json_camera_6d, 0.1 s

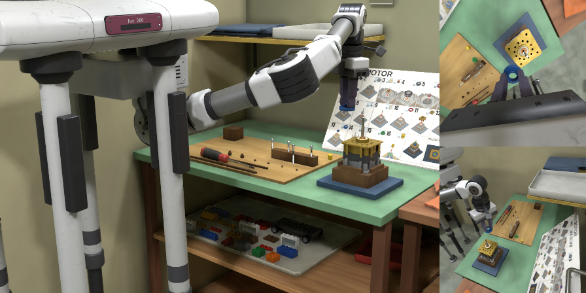R 344 -120 1513, 2 96 27, 37 24 -90, 23. Base. Camera 1309, -2 -96 -27
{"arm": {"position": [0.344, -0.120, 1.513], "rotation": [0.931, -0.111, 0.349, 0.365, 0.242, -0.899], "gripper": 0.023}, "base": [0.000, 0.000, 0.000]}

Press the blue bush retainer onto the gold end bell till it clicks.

{"arm": {"position": [0.372, -0.115, 1.493], "rotation": [0.931, -0.114, 0.347, 0.365, 0.237, -0.900], "gripper": 0.015}, "base": [0.000, 0.000, 0.000]}
